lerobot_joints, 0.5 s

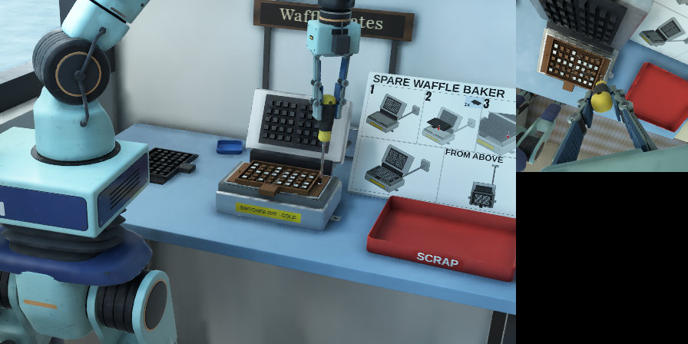R joints 49 35 10 86 -7 60 -69, 440 -367 254, 0 1 -100, 52 -85 -1, 31. Torso joints 432. Base. Camera -1012 -571 713, 90 22 -39, 25 -97 4
{"j1.pos": 48.9, "j2.pos": 35.3, "j3.pos": 10.2, "j4.pos": 85.7, "j5.pos": -6.5, "j6.pos": 59.9, "j7.pos": -68.8, "grip.pos": 22, "t1.pos": 431.7, "forward.pos": 0.0, "left.pos": 0.0, "turn_left.pos": 0.0}

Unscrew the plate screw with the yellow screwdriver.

{"j1.pos": 58.2, "j2.pos": 37.6, "j3.pos": 24.4, "j4.pos": 85.3, "j5.pos": -16.2, "j6.pos": 61.4, "j7.pos": -126.9, "grip.pos": 15, "t1.pos": 431.4, "forward.pos": 0.0, "left.pos": 0.0, "turn_left.pos": 0.0}
